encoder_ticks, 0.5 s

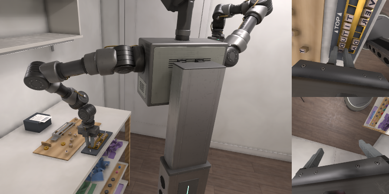R joints -18 135 23 113 -70 38 136, 419 -447 491, 0 0 -100, 0 100 0, 110. L joints 56 74 -117 124 -38 -37 -87, 217 424 33, 0 0 -100, -51 -86 0, 18. Torso joints 867. Base. Camera -763 423 742, 87 -29 -39, -29 -95 4
1846,3580,2312,3333,1253,2477,3598,110,2681,2887,720,3458,1612,1624,1063,18,867,0,0,2048

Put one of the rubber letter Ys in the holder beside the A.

1847,3579,2312,3333,1253,2477,3598,110,2720,2919,735,3507,1544,1629,1101,24,867,0,0,2048
